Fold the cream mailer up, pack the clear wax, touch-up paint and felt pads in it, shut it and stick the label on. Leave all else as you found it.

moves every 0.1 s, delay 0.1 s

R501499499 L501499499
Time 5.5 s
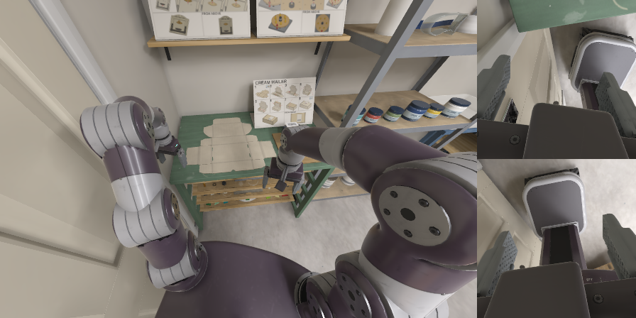C548 R536620327500600499597500477094e549530268 L428630365500600500597500477094e448539308

R500496499 L501496499
R500489499e500491499 L500489499e500491499
R501482498e500482500 L500481499e500482499
R501477498e500477500 L501476498e500477500
R501479498e500478501 L501478498e500478500
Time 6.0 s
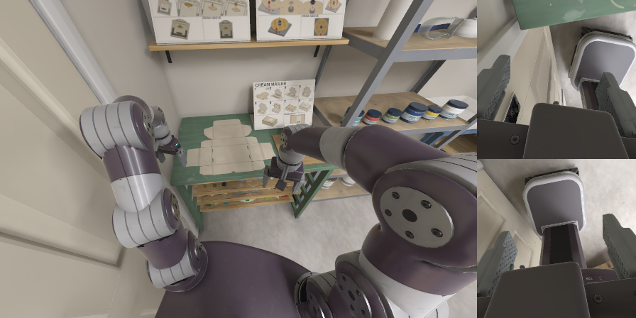C548 R537619327500600499597500477094e549529268 L428629365500600500597500477094e448539307

R500484499e500482501 L501483499e500482501
R500492499e500491501 L500492499
hold
R501499499
hold
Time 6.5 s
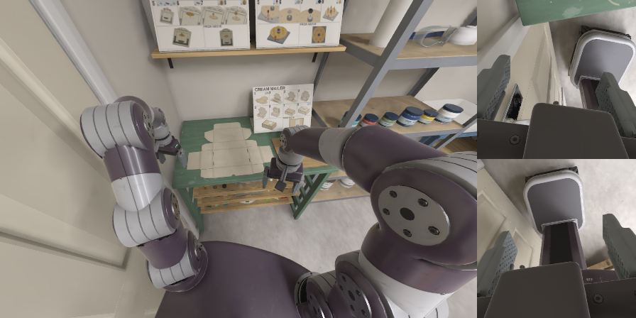C548 R536620327500600499597500477094e549530268 L428630365500600500597500477094e448539308

hold
L525501494
L548504490
L559505488
L559505487
L558506487
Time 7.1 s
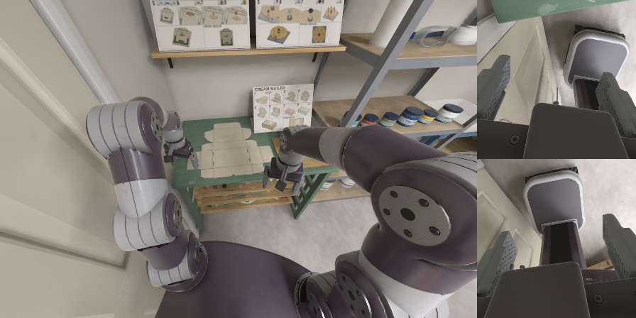C548 R536620327500600499597500477094e549530268 L447632361499600501597501477094e457537304

L558506488
L558506488
L554505488
L534503492
L513500496500500499500
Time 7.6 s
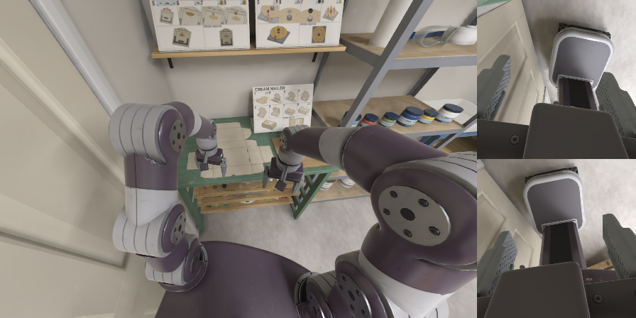C548 R536620327500600499597500477094e548530268 L476635356499600501597501477094e466536302

hold
hold
hold
hold
L501499499
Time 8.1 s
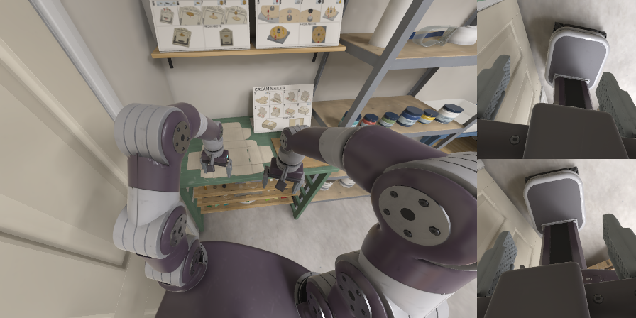C548 R536620327500600499597500477094e549530268 L477635356500600500597500477094e466536302

hold
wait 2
B502499504
B508495517
B516490534
L502499501 B524485549
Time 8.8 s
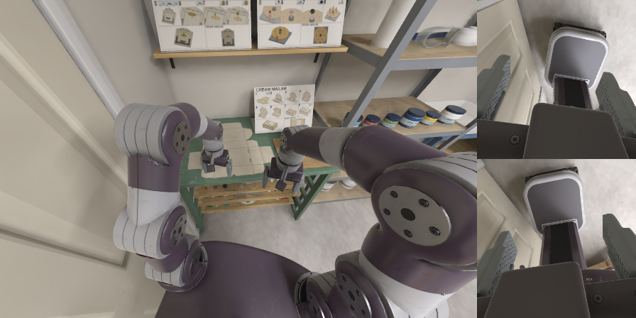C548 R537620327500600500597500477094e550530271 L477635356500600501597500477094e468536303

B529483559
B532481565
B532482565
B528484558
B522487546
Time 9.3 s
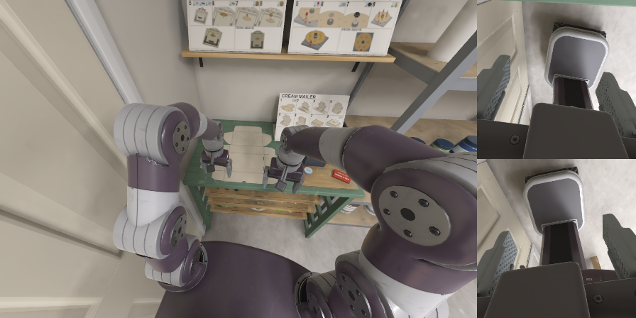C548 R536620327500600499597500477094e548530270 L477635355500600500597500477094e466536302

B514491530
hold
hold
hold
hold
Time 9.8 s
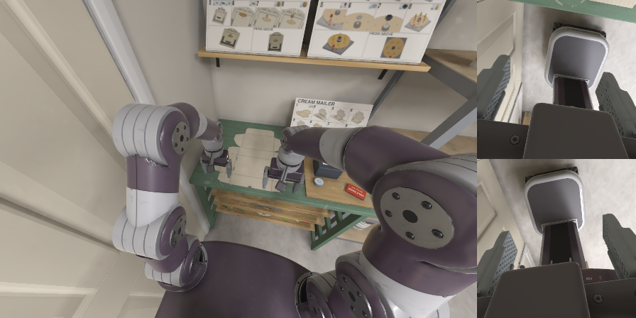C548 R536620326500600499597500477094e549530268 L477635355500600501597500477094e466536301

hold
hold
hold
hold
R511510519504501497497 L498508524506500501491
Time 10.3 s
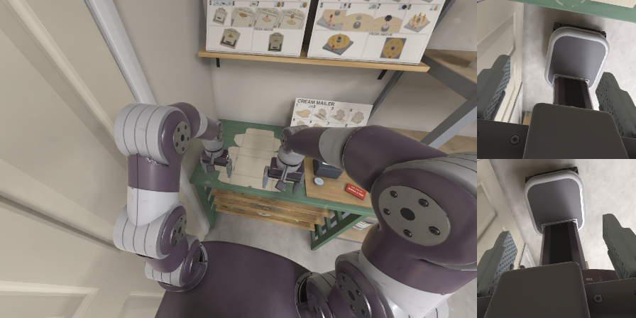C548 R536620327500600499597500477094e548530268 L477635355500600500597500477094e466536301

R522521540507502495480 L497518550511500503469
R527527550508502494500 L497524562513500504500
R528527550509501493483 L497524564514500503477
R528525548510500493500 L496522562515501503500
R527524547511500493483 L496520560516501502478
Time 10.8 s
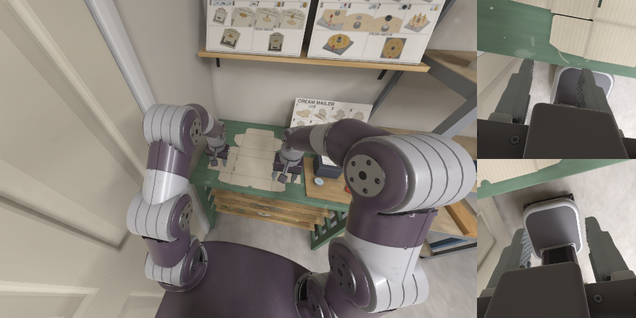C548 R548632348509599511597494475057e549537286 L475645382495598519597509478040e469548319

R527524547511499493500 L497520560516501502500
R527524548511499493484 L497521561516501502482
R528525549510498494500 L497521562516501501500
R527525549510498494484 L497520561516502500500
R527524548511498493500 L498520561516503500500
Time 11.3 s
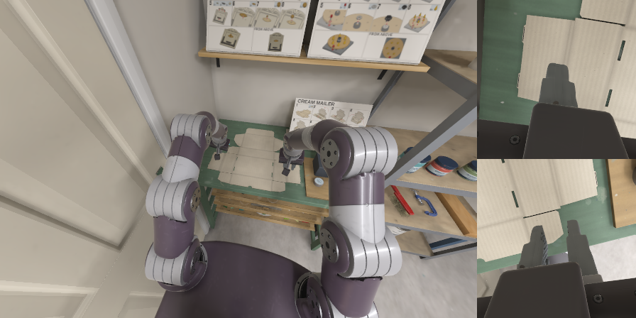C548 R563645374520594527596487475009e552550305 L474657415493590544596518479000e470566336

R527524548511497493494 L497518556515502500500
R527524548511496494500 L498510535511501500500
R527524548511496495500
R527523547511496495500 L500498501
R525521544510495495500
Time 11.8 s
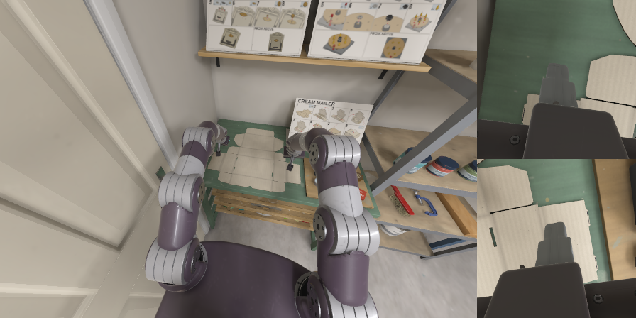C548 R577658400527586544596481478000e557570319 L473663434494581558596521480000e469578342

R516513529
R506504511
R501499501502500499500
hold
hold
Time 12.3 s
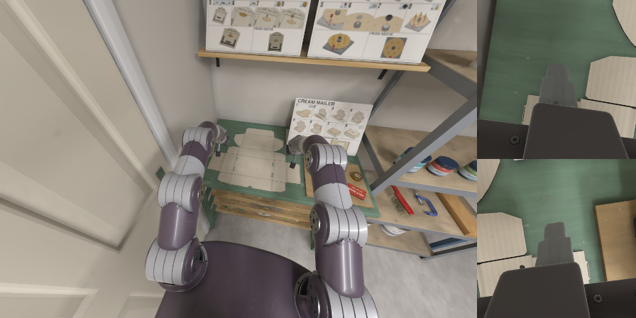C548 R582663410529581551596479480000e559578323 L473663434494581558596521480000e469578342

R500499499 L501499499
hold
R501508498 L500508498
R501524497 L498523497
R501531497 L497530497
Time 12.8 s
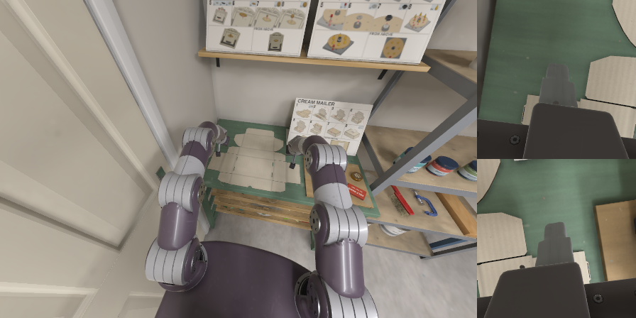C548 R582666410529581551596479479000e559581324 L473666434494581558596521480000e469582343

R501526497 L498524497
R500514494 L499514494
R498505488 L498504489
R496501480498500501500 L497501481497500500500
R495502472493501502500 L495501473492499501500
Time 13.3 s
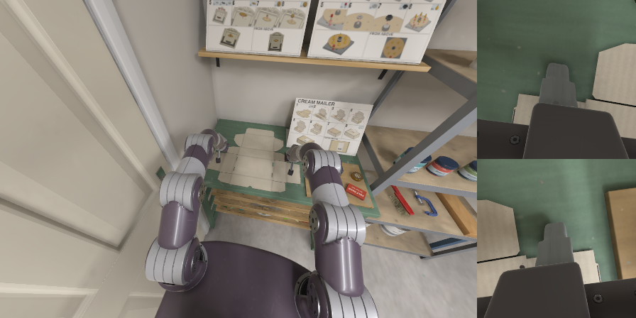C548 R582675407529581551596479479000e559583323 L471675431494581559596521480000e469584342

R494502468489503502500 L494501470489498502500
R494502467488503502500 L494502469488498503500
R496496475490503502500 L496496478490499502500
R499486491493502501500 L499485492494499502500
R500481503 L501481503497499501500
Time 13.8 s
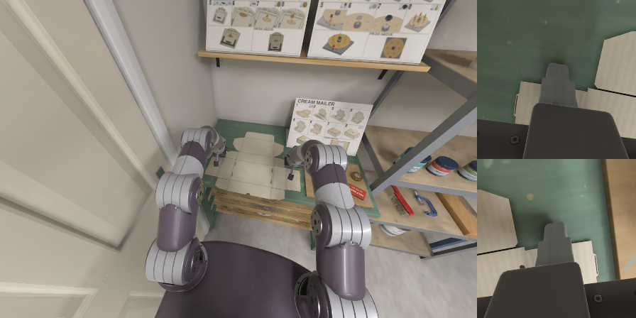C548 R580675394528589536595479479000e558576322 L469674419491589544596521479000e469576341

L501489503
L501497501
hold
R501498499
hold
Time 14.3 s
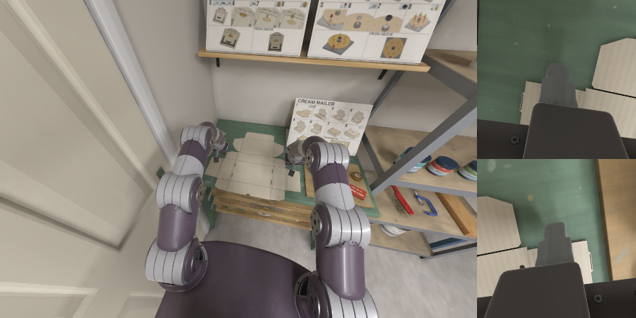C548 R580671395528590534595479479000e558575321 L469670420490590542596521479000e469576341

hold
hold
hold
R500499498
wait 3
R485497499494488501500 L509497483496512501521
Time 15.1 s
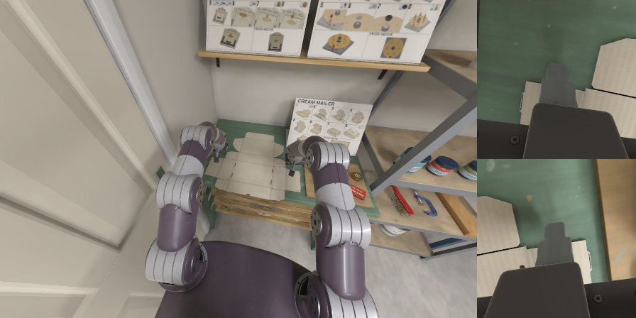C548 R580671395528590534595479479000e558575321 L469670420490590542596521479000e469576341

R470495498488477501500 L518495467491524501540
R464493498488472502500 L522493460491529500537
R464493499490470503500 L523494459492531499529
R464494499492469504500 L524494459494531499500
R463495499493469506500 L524494459495531498523
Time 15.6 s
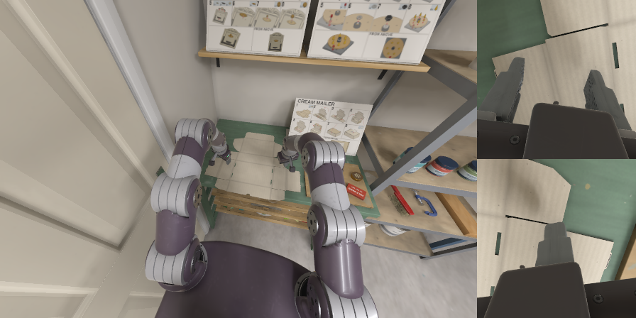C548 R562668395509596525594483531000e555574322 L480668401507595531573516433066e470564334

R464494500496469507500 L524493459497531497500
R464493500498469507500 L524493459500532497505
R464493500501469507500 L524492458502532497500
R464493499503469508500 L524492458504531496500
R465493500505469508500 L524492459506530496500
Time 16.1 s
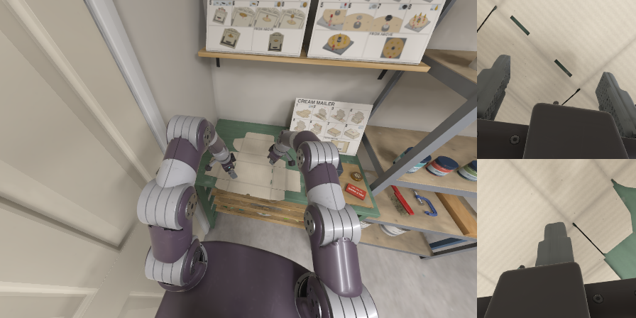C548 R543665395484596521564494577000e552575323 L493664380526594523526516405094e470557324

R466493500507469508500 L523493460508530497500
R466493500509470508500 L523493460509530498500
R468493500510473508500 L521493463510528498500
R480495500507483506500 L513495476506518499500
L505498490
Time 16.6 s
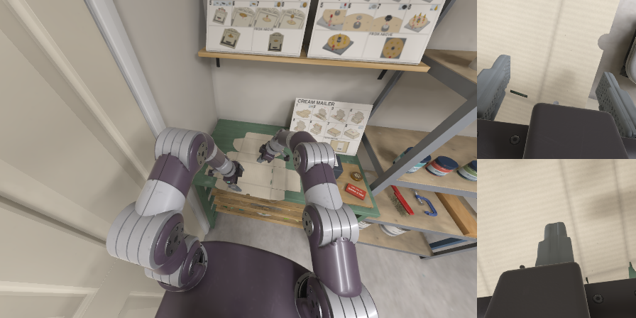C548 R527662396462590521522487597000e550577324 L503661363539589522481531407094e470555309

R500499500501499501500
hold
hold
R500499498
hold
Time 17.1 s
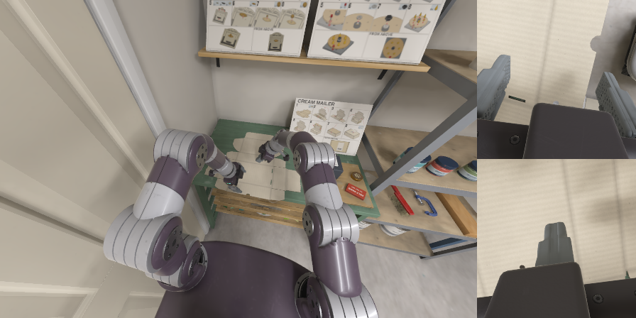C548 R527662396461590522521486597000e550576323 L503662362539590521480530407094e470555309

L500499498
R500500498
hold
hold
hold
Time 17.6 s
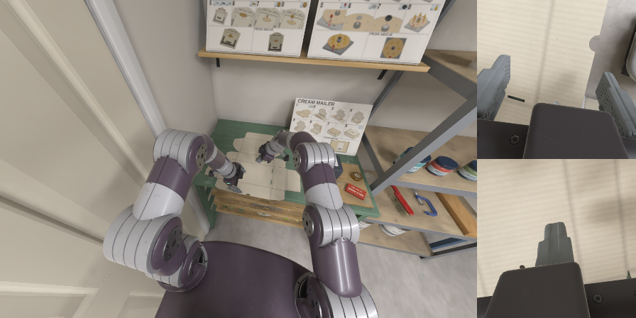C548 R527662396461590522521486597000e550576323 L503661362539590521480530407094e470555309

R498519504 L500519502
R496537508 L500537504501501500500
R497537507 L500540504
R499524503 L500530501
R500511499 L499516498
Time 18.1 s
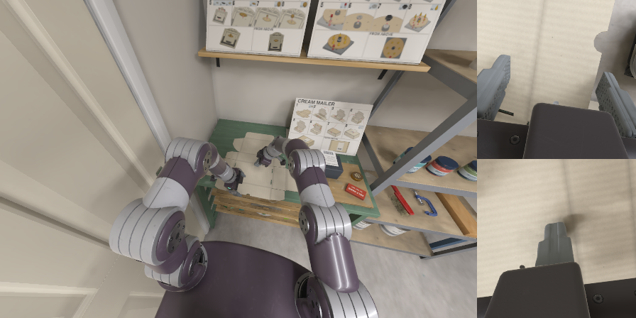C548 R526675398461590521521486597000e550588326 L503677363540590520479530407094e471567314

hold
hold
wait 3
L501499500
L501499501
hold
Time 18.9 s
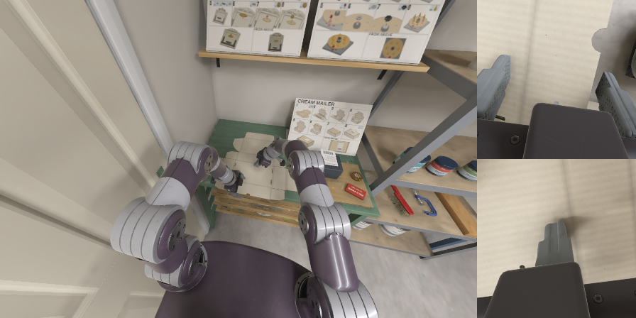C548 R526675399461589522521485597000e550588327 L503678364540589521479531407094e471568315

hold
hold
R500505497 L501497505
R500506497 L503494510
L503487509
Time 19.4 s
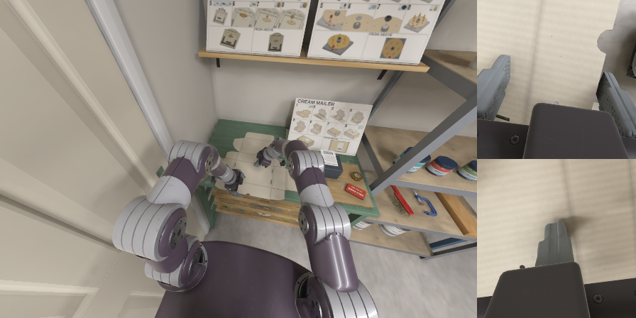C548 R526675399461589522521485597000e550588327 L504677366540589521479531407094e471568316

L502480507
L503475511
L505474515500499499486
R499507495498500500500 L506476519500499500500
L506480522500499500470
